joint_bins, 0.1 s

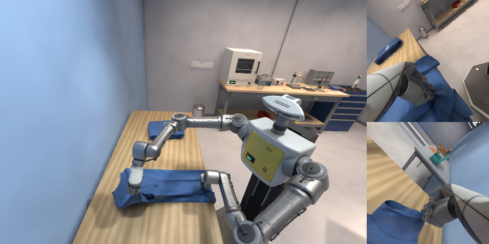R joints 72 50 -65 83 90 -51 -28, 784 -178 187, 19 -8 -98, 38 93 0, 0, tips 17 44 135, 26 57 136, 6 53 136, -11 51 131. L joints 65 20 -90 121 58 -54 4, 334 -147 31, 3 8 -100, 38 92 8, 0, tips 17 -42 135, 26 -53 135, 4 -51 135, -11 -50 131. Torso joints 739. Base. Camera 854 423 963, -41 -76 -50, -90 44 7

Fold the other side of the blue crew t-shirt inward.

128 125 127 125 127 129 128 0 128 128 128 128 128 128 128 128 128 128 128 128 128 128 128 128 128 128 128 0 128 128 128 128 128 128 128 128 128 128 128 128 128 128 128 128
